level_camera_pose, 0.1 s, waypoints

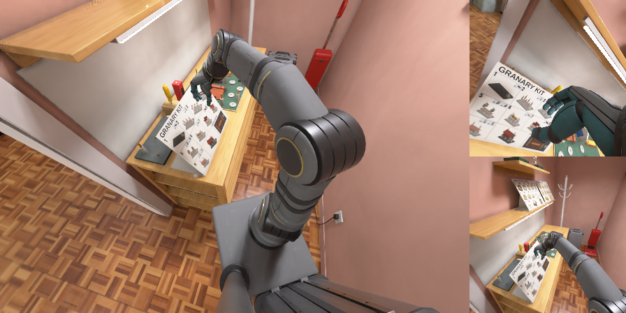R -112 365 464, -1 100 -1, -80 -1 59, 35, tips 13 15 105, 18 63 105, 4 63 105. Base. Head -15 58. Camera 716, 0 85 53, 100 0 0
R472591366499600499420499559035t500500500i500500500m500500500 B500500500 E500500

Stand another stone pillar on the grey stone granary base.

Ri500501500 B516421586 E501498
